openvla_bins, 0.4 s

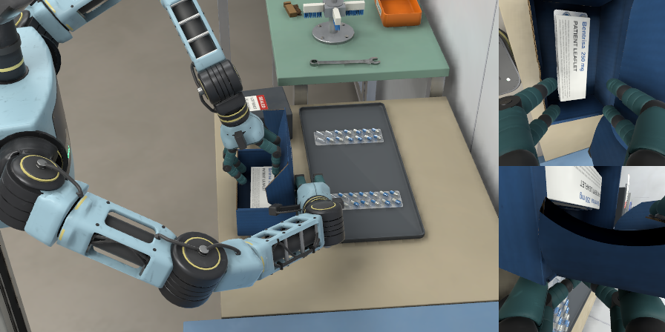R 120 51 1678, -8 -24 97, -7 -97 -24, 0, tips 18 -5 131, 19 8 131, -19 6 131, -19 -7 131. L 18 4 1647, 33 73 60, 94 -26 -19, 54, tips 19 35 131, 19 -35 131, -19 -35 131, -19 35 131. Base. Camera 1961, -3 -78 -63

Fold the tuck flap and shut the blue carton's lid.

128 128 128 128 128 128 0 128 132 126 128 121 125 128 121 124 128 135 124 107 117 119 128 128 128 126 128 128 128 128 128 128 128 128 128 128 128 128 128 128 128
